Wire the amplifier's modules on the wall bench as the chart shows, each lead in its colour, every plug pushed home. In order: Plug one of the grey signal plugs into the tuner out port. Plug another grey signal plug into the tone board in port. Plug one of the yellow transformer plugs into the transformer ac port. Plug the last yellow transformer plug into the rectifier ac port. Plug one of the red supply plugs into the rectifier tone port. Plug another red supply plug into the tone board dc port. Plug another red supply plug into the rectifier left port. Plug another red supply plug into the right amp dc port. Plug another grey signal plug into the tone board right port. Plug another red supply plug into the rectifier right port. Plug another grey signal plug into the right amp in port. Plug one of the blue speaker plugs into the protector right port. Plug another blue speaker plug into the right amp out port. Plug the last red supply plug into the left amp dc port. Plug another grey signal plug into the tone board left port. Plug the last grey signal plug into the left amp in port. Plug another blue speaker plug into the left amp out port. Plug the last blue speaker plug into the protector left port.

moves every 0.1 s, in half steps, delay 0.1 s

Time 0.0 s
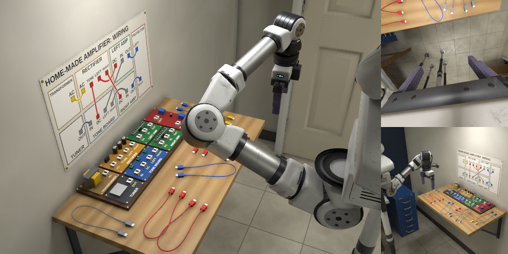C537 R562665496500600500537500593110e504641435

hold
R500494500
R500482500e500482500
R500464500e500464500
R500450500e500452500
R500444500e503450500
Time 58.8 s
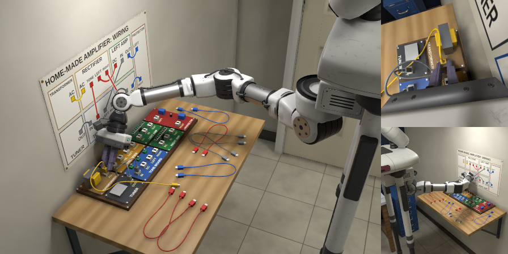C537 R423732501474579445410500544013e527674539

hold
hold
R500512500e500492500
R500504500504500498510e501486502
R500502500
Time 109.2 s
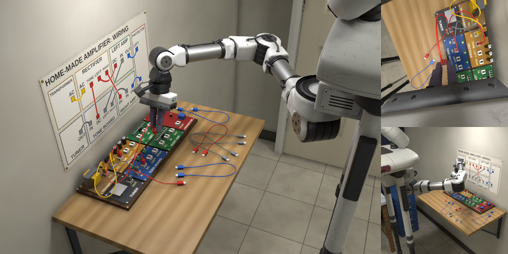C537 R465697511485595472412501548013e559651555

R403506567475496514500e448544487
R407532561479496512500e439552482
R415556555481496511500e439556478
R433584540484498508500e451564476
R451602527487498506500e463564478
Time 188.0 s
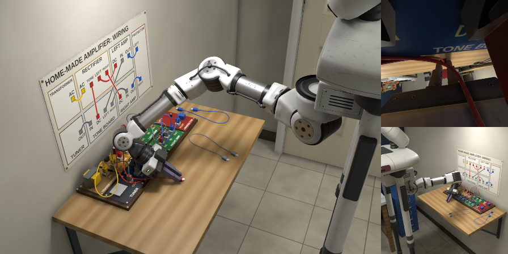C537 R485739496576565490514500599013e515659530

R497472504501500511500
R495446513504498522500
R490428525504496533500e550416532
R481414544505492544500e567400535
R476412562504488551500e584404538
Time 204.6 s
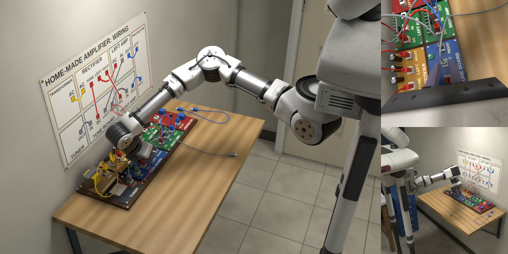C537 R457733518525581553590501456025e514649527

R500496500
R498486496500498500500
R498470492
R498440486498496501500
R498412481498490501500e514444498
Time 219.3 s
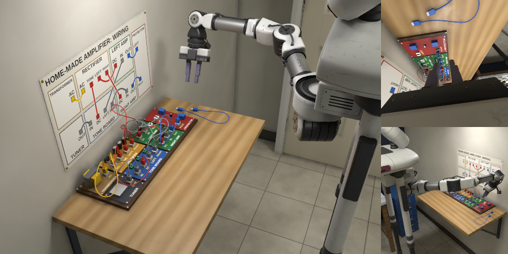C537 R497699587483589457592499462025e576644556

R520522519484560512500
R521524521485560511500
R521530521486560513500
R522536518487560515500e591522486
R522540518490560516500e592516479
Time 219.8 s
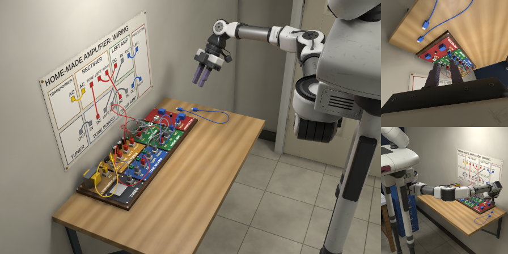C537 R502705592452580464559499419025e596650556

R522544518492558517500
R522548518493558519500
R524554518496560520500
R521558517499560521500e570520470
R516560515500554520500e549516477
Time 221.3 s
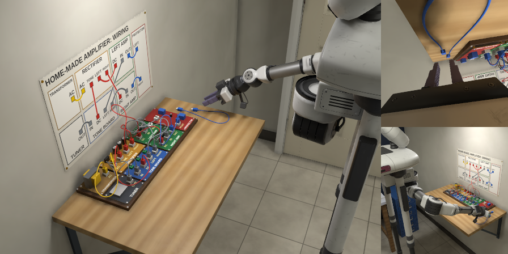C537 R508730600420557518477499403025e626659546

R452526511
R459532511
R475534507
R488528503
R494518501
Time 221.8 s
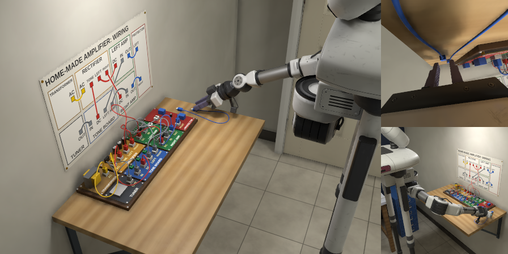C537 R499738602420558519477499403025e617663551

hold
hold
hold
R500500500500502500475
hold
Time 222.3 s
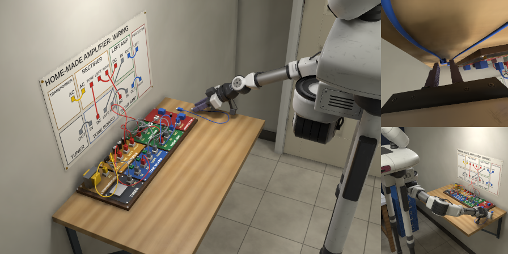C537 R499739602420558519477500403025e616665551

hold
hold
hold
hold
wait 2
R500490500500494496500
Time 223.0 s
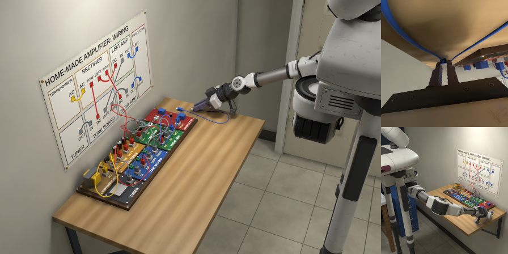C537 R499739602421558519476500403013e615664551

R497476499498486490500
R495452498497472484500
R491434495499460478500
R489424492500450476500
R486424489502444475500
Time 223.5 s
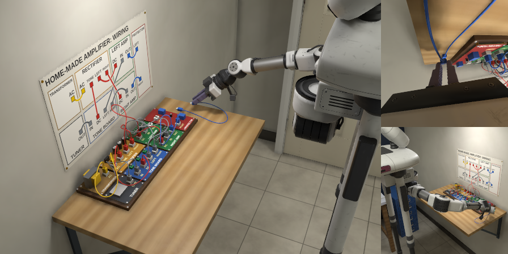C537 R498728601426568502498500400013e613660553

R482430486502442475500
R481434487504440476500
R480440485508440479500e408464512
R480442485510440480500e402464508
R480446485511440482500e402468502
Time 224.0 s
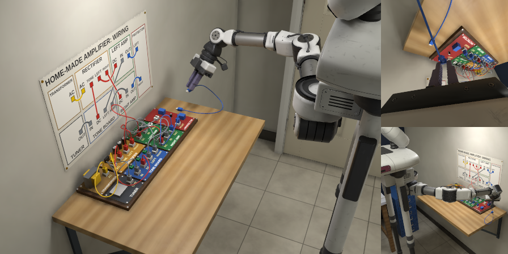C537 R493711598449581471549500413013e593653557

R480450485514440482500e403472497
R480456485516438486500e406478493
R479458483516438488500e411478489
R479464483517440490500e420476484
R479466483520440491500
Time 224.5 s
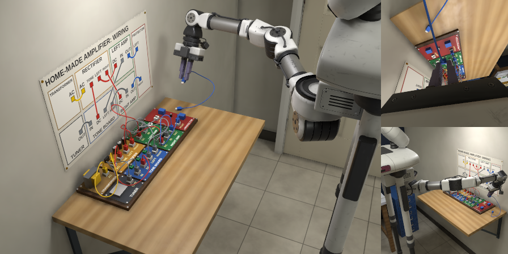C537 R488698594480591463587500451013e569646556

R479470483521440492500
R480472485520440495500
R480478485519440498500
R477480484520440500500e473472484
R477482484521440501500
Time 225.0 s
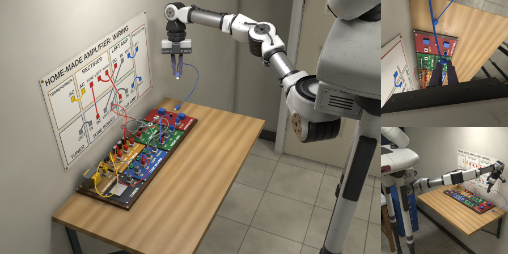C537 R482691590501597475600500503013e555640552

R479486483520440504500
R479490483519440507500
R478492486518440509500
R477494484516440510500e517482499
R479498483515440513500e521482501
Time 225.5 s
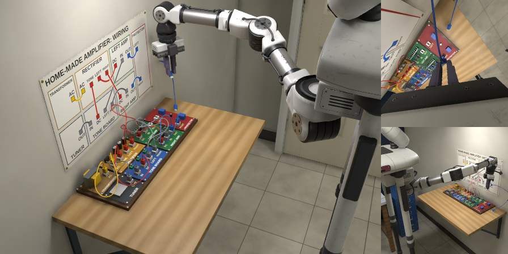C537 R477688586504600494584500555013e555635550

R479500483513440514500e526490503
R479502483511440515500e528500507
R477506484509440515500e528506509
R477510484508440518500e530514512
R479514483507440519500e528518513
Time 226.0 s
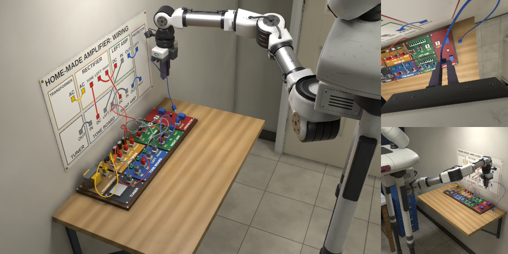C537 R471689581492600504543500590013e561633551

R479516483504440518500e526524512
R479520483501440517500
R477522484500438518500
R477528484498438519500
R477530484496440520500e503552512
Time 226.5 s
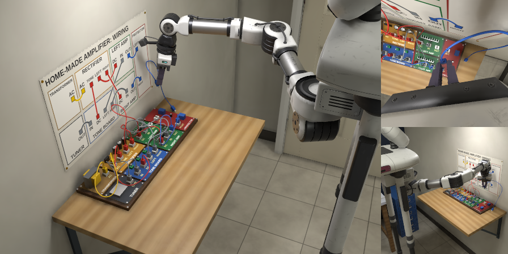C537 R465694577475597497489500599013e566641554

R479536483493440519500e495552509
R479540483492438517500
R477548484492438515500
R477554484490440516500
R479562483487440515500
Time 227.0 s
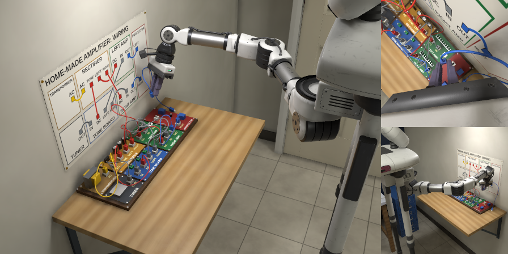C537 R459704573468591474439501579013e563656556

R482572484484442514500e432560483
R483580488485450511500e429554476
R487580491485462511500e431546475
R493562494488478508500
R496540497494490505500
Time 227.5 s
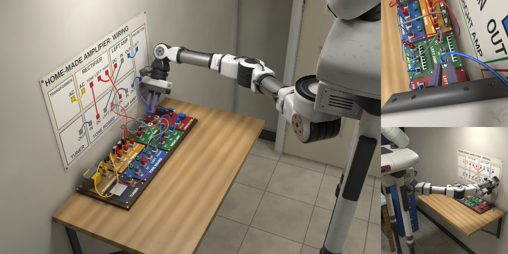C537 R455723570474582449411501546013e547671551

R500518500
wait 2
R500500500
hold
R500506500499498498500
R500512500
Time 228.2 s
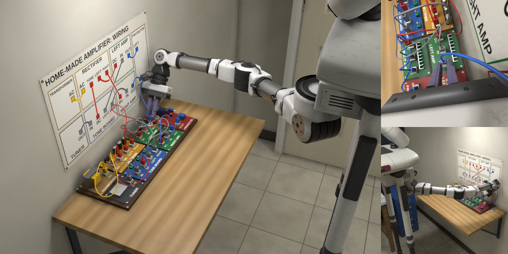C537 R455727570474581447410500544013e544674550

R498514501
R498514501
R500514500
R500514500
R499514498
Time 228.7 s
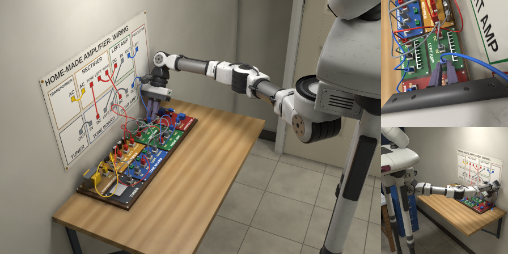C537 R455730570475581447410501543013e542676549

R499516498
hold
hold
hold
hold
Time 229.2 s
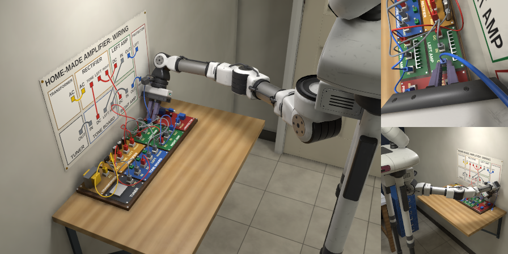C537 R455731570475580446410500543013e542676548

R500518500
R500524500
R500528500
R498522501
R498524501
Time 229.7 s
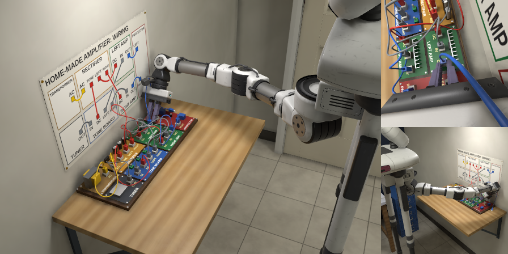C537 R455732570475580446410500543013e542677548

hold
hold
R500514500
R500504500503500496510
R500502500
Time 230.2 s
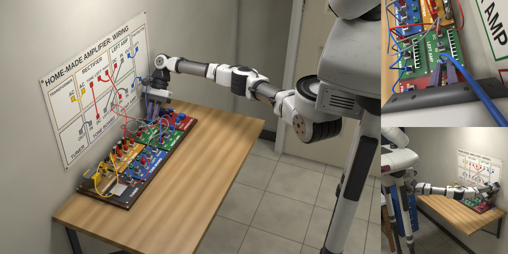C537 R455732570475580446410500543013e541677548

hold
hold
R500498500
R503488507
R512476512502502499500
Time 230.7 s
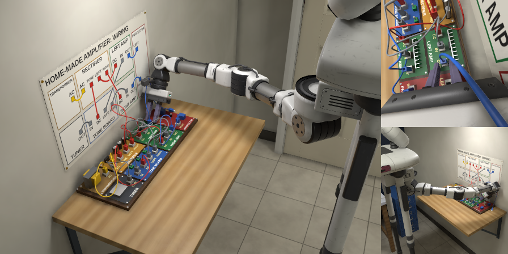C537 R455732570476581446410501543023e542677548

R533460518505508497500
R556448520509514496500e596472539
R574444525516528492500e627458544
R578450525522538485500
R569462530526546479500
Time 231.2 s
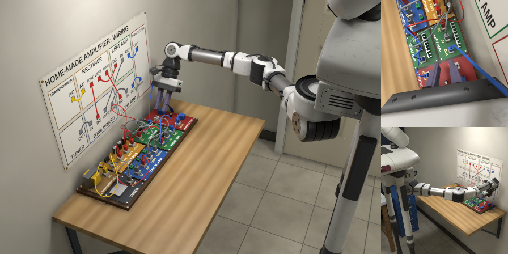C537 R467721575472587458417500556023e559671555

R551472538525548477500
R538484544522550476500
R528492546518552476500e506450499
R521500550515552475500e491454495
R516506552515552475500
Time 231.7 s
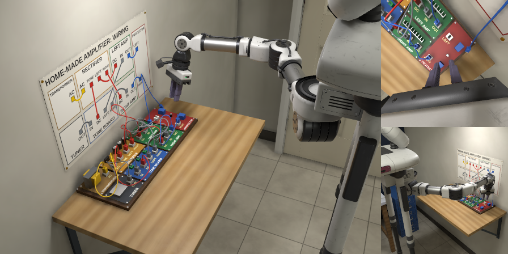C537 R479716586480597487450501586023e574658558

R509514553512552474500
R501526550508552474500
R491542546506546475500
R481556540503538479500
R482552524503522488500
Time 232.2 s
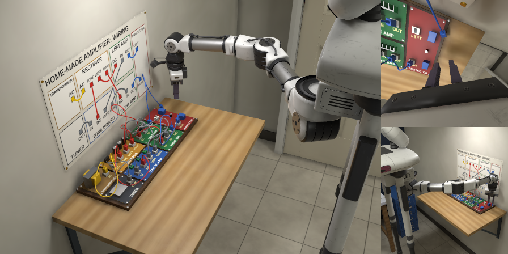C537 R480722598500600500492500600023e561655556

R492538511502510495500e465514492
R499520503e490504498
R500506500500500500500
hold
hold
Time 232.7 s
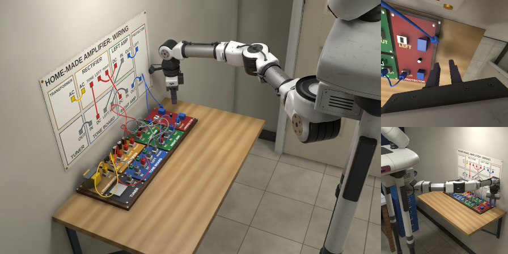C537 R478729601504600501499500600023e552659553

R497496499500494504500
R494494501499488507500
R487490501498476514500
R481490502497464521500
R477490502494456525500
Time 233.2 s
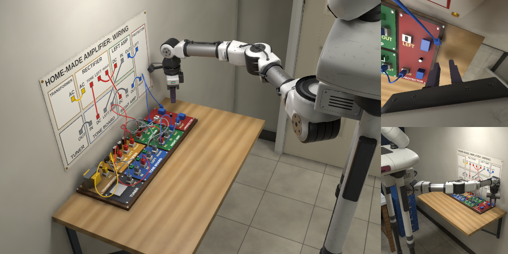C537 R476727601496600500487500599023e554659554

R474492501492452526500
R474494501491452524500
R477498502490458520500e485514496
R482500500493468514500e479510492
R486502498495480509500
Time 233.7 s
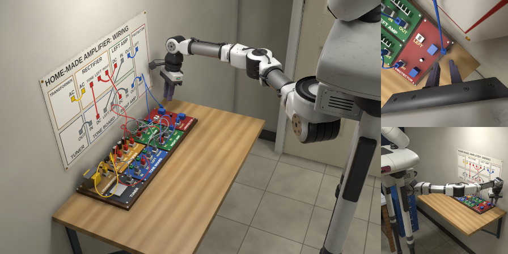C537 R470726601479597487449500586023e555664554

R493502499497490504500
hold
R500500500
hold
R500500500500502500495
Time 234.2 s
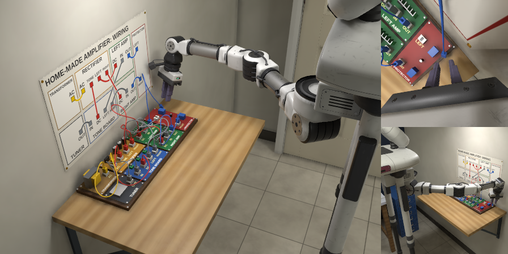C537 R469726601477596484443500582023e552665553

R500502500503508501500
R499504498504514500500
R503508496506526499500
R500514496508538498500
R497520495511544499500
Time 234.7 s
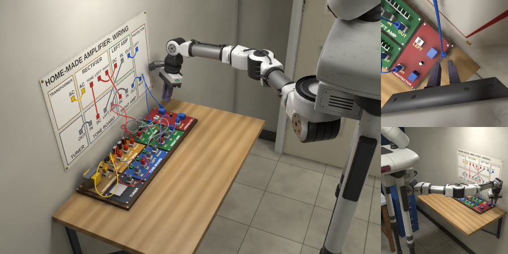C537 R469728601476597491456497590018e556665555

R492522493511542499500
R490522493508530498500e507492501
R487520495504516500500e493496499
R487514495502508499500e488498497
R488510497500504500482
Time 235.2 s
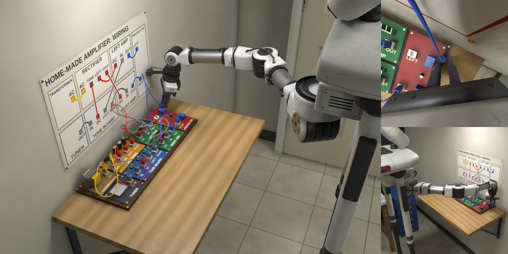C537 R466733599476597504481491598018e560664556

hold
hold
hold
R500502500
R500502500
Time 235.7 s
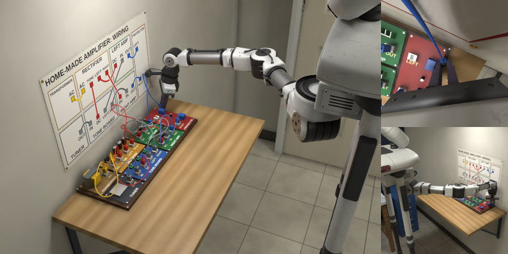C537 R465734599476597505482491598013e559664556

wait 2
R502488499499498503500
R505474497498492505500
R507458492493478512500
R508452485489464518500
R505458478485454520500
R501468473483450521500e504518503
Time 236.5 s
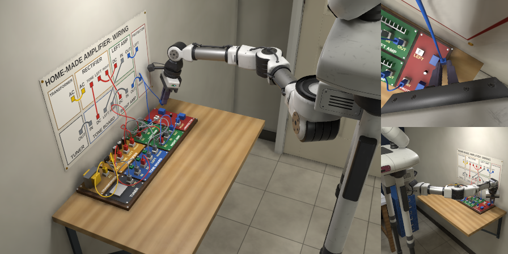C537 R466726597468595496469493595013e564664557

R497478475482450519500
R496484478483454517500
R494492483487466510500
R495496489492480506500
R497498495496490502500
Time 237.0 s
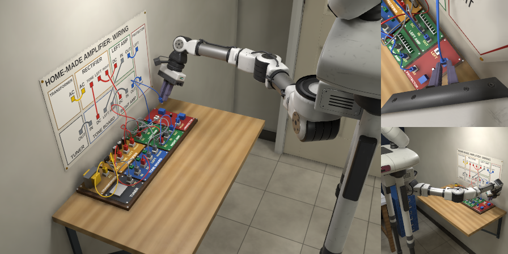C537 R466721591461587469435498576013e561669556

hold
R500500500500500500500
hold
R502500499
R505500496 B502499500
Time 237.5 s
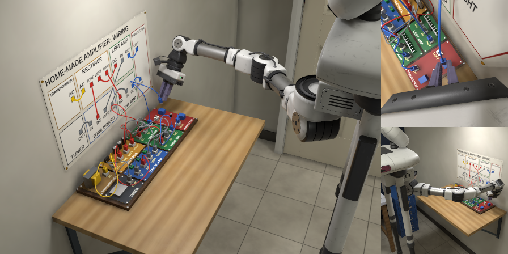C537 R466720591462586466431498573013e559670555

R507500490 B505497500
R508502485 B508495500
R509502482 B509494500
R511500482 B510493500
R511498482 B508494500
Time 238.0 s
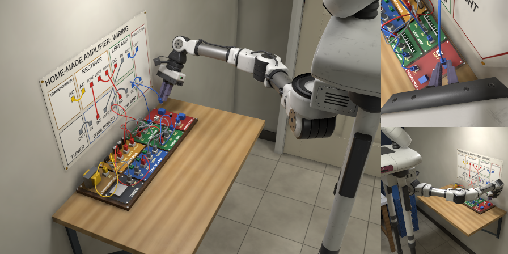C537 R466721591462586466432498573013e562670559

R507500488e517496503 B506496500
R504500494e507496501
Re504494500
hold
hold
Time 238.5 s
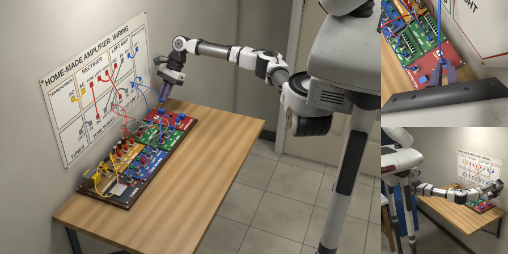C537 R466721590462586466432498573013e564670562

hold
hold
R497500495498494501500
R495500489495486504500
R488504479490474507500
R482508471486464509500
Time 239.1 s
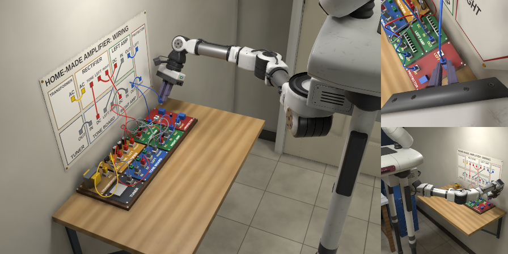C537 R465720589462585463428499570013e563670562

R479514465484460508500
R481522469486462507500
R485528478491474504500
R492526488496486502500
R498516496
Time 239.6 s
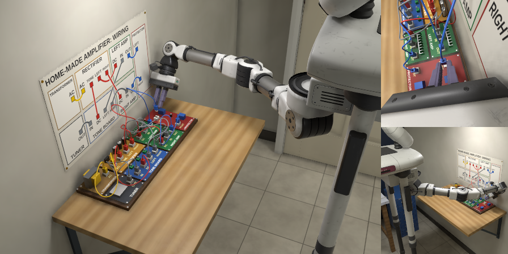C537 R461725582471577443411500545013e546675557

hold
hold
hold
R498506501502500499500
R499512503
R501516502
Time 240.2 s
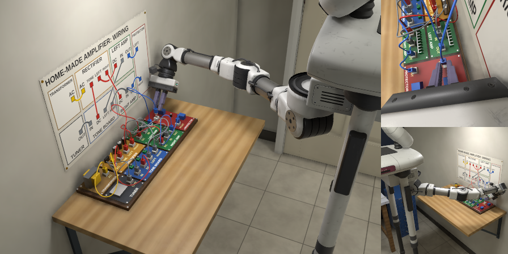C537 R460727582473577442410500543013e544676556

R500514500
R500514500
R500512500
R501514502
R501514502
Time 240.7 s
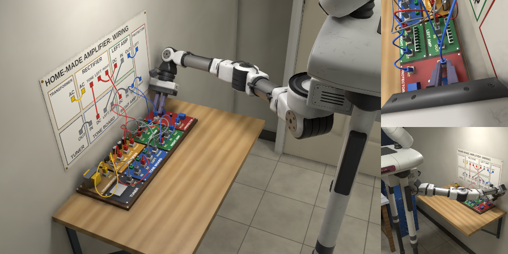C537 R460730582473577442410500543013e543678556

R501514502
hold
hold
R500516500
R498522501
R498526501
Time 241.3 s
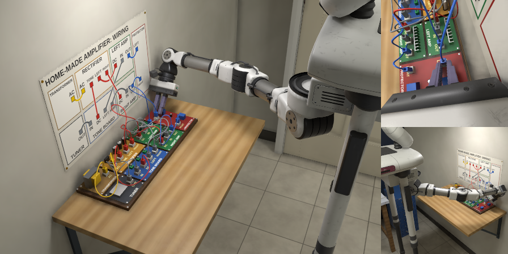C537 R460731582472576442410500543013e543678555

R498526501
hold
hold
R498512501
R500504500503502496512e508492507
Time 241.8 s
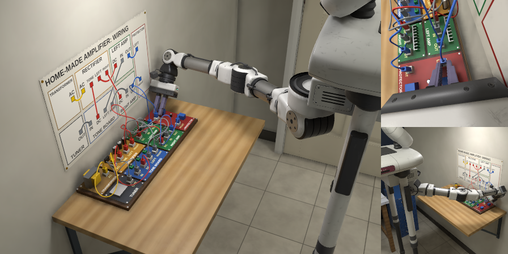C537 R460732582472576441410499543013e542679555

R500502500
hold
hold
hold
hold
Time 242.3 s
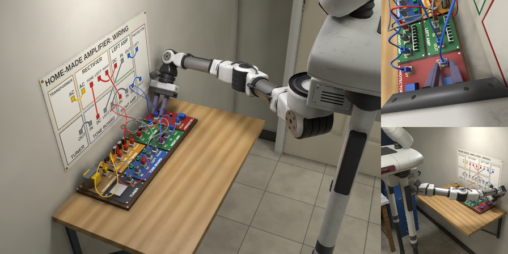C537 R460733582472577442410500544025e543678555

R501498502
R503486505502500499500
R507470510504500498500
R518444516505500497500
R533422520507498497500
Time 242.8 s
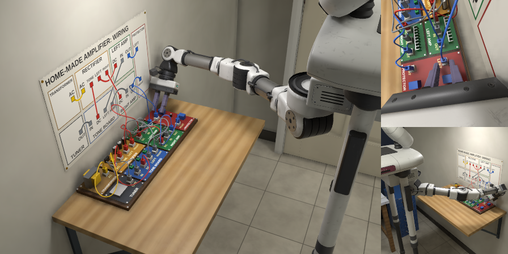C537 R462728583473578444410500544025e544676556

R553410519513500494500e568448528
R574412512514500493540e594442531
R595428500516500492540
R609450487518500492540
R618470478517500490540e636474507
